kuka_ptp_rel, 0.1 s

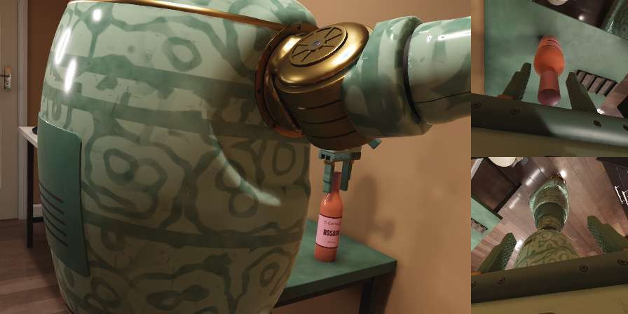R joints 139 71 -98 130 -94 127 -132, 277 -269 451, -9 12 -99, -48 -88 -7, 110. L joints 82 28 -78 60 112 -109 -19, 597 237 197, 0 0 -100, -100 -9 0, 55. Torso joints 376. Base. Camera -307 -585 495, 57 80 -20, 82 -56 9

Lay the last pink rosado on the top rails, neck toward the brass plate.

L: PTP_REL {A1 0.06, A2 -0.17, A3 0.00, A4 -0.31, A5 0.05, A6 -0.06, A7 -0.10}
L: GRIP(15.0)
